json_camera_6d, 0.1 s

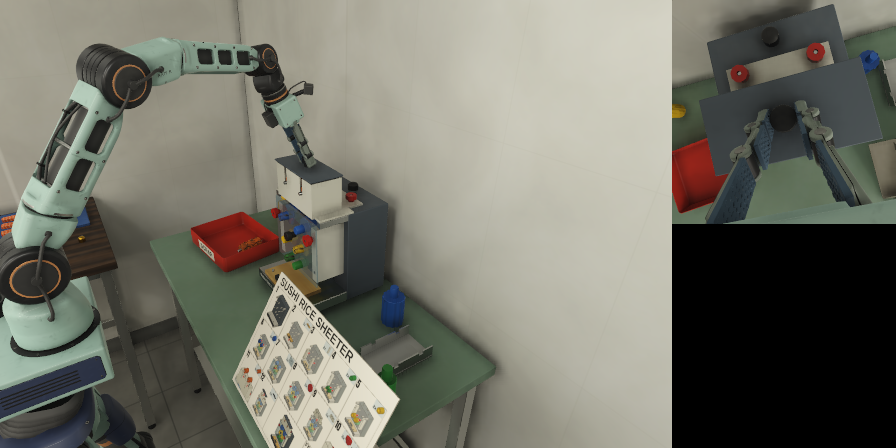R -82 -181 1184, 34 70 62, 54 40 -74, 28. Base. Camera 841, 0 -88 -48
{"arm": {"position": [-0.082, -0.181, 1.184], "rotation": [0.769, -0.592, 0.242, 0.539, 0.397, -0.743], "gripper": 0.028}, "base": [0.000, 0.000, 0.000]}

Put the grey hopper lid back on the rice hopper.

{"arm": {"position": [-0.082, -0.177, 1.187], "rotation": [0.768, -0.592, 0.242, 0.540, 0.396, -0.743], "gripper": 0.001}, "base": [0.000, 0.000, 0.000]}
